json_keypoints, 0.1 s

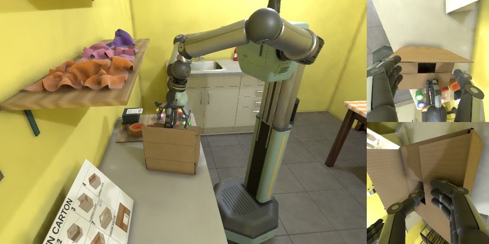R 584 -45 218, 36 57 -74, -39 -63 -67, 12, tips 0 -16 145, 23 14 146, 0 14 147, -23 14 147. L 605 92 327, 16 -6 -99, 83 -52 17, 112, tips 0 66 145, 23 -63 147, 0 -64 147, -23 -64 147. Base. Camera 870 863 786, -33 -80 -50, -92 38 -1
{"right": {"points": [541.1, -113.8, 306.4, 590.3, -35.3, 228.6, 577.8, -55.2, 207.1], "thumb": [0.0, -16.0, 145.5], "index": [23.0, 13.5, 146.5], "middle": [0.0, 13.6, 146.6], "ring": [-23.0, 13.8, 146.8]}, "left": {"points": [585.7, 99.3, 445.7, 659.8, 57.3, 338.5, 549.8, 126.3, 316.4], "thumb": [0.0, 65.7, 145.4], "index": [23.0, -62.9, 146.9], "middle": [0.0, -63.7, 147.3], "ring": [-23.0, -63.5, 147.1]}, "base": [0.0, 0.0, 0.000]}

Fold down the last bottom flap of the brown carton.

{"right": {"points": [540.1, -114.7, 297.6, 590.4, -34.4, 221.6, 575.8, -57.4, 196.7], "thumb": [0.0, -16.2, 145.6], "index": [23.0, 19.5, 147.9], "middle": [0.0, 19.6, 148.1], "ring": [-23.0, 18.7, 148.2]}, "left": {"points": [591.7, 160.7, 440.1, 669.8, 112.8, 343.4, 576.0, 170.8, 308.2], "thumb": [0.0, 57.7, 145.4], "index": [23.0, -52.9, 146.9], "middle": [0.0, -53.8, 147.3], "ring": [-23.0, -52.5, 147.1]}, "base": [0.2, 0.2, 0.000]}
